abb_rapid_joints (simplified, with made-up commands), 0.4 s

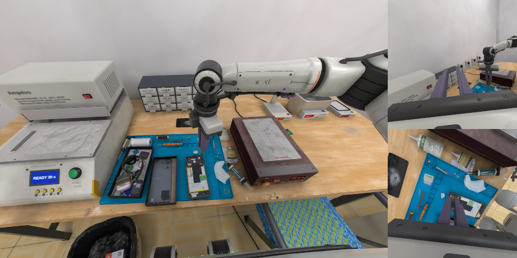R joints 99 24 -98 100 -83 85 150, 435 -64 92, 1 0 -100, -97 -26 -1, 9. L joints 58 129 -70 126 29 47 -114, 377 344 355, 73 -68 1, -68 -73 0, 24. Torso joints 259. Base. Head -5 46. Camera 150 -7 479, 70 -6 -72, -9 -100 0
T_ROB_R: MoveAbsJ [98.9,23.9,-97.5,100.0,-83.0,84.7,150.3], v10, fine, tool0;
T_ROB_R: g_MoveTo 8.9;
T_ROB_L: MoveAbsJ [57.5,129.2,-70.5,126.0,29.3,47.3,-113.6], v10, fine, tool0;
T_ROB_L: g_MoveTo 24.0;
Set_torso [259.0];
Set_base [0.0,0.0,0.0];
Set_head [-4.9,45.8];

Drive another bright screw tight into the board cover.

T_ROB_R: MoveAbsJ [99.0,23.7,-97.7,100.0,-82.9,84.5,156.3], v10, fine, tool0;
T_ROB_R: g_MoveTo 0.0;
